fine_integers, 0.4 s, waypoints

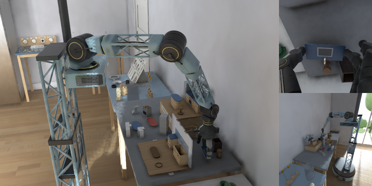R 745 -113 62, 1 0 -100, 7 100 0, 107, tips 0 -67 176, 30 97 175, 0 63 178, -30 95 176. Base. Camera 301 -1463 1046, 3 92 -40, 100 -5 -3
74498,-11292,6177,1020,31316,-33,10674,0,-6743,17595,3034,9737,17508,0,6261,17826,-3034,9533,17567,0,0,0

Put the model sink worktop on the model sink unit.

74510,-11281,6953,1031,31330,-32,9174,0,-5853,17648,3034,9407,17586,0,4722,17834,-3034,9408,17644,1,0,-3
